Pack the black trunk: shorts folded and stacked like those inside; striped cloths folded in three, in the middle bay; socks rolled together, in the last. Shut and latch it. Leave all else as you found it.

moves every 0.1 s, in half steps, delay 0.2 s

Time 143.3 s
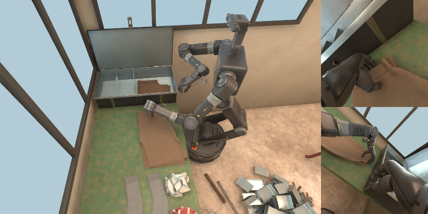C550 R544742491483598497404483479010t515534625i521559626m504560625r488560622l472562609e549703572 L481782468501600494512494401053t515487624i522416626m504421625r487420621l472417609e551743421

L503504492t500496500i500505500m500505500r500505500l500505500
L503504490t500496500m500505500r500505500l500506500
L504504488t500496500i500505500m500505500r500505500l500506500
L504504488t500496500i500505500m500506500r500505500l500505500
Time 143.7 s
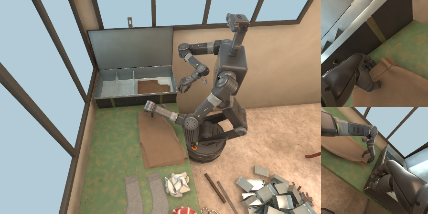C550 R544742491483598497404483479010t515534625i521559626m504560625r488560622l472562609e549703572 L481782467501600495512495401046t515483624i521418626m504427625r487427622l472424609e551743420

L504504488t500496500i500505500m500506500r500505500l500505500
L504504488496500499500t500496500i500505500m500506500r500505500l500505500
L505506491t500496500i500505500m500506499r500505500l500505500
L505506491496500499500t500496500i500506500m500507499r500505500l501505500
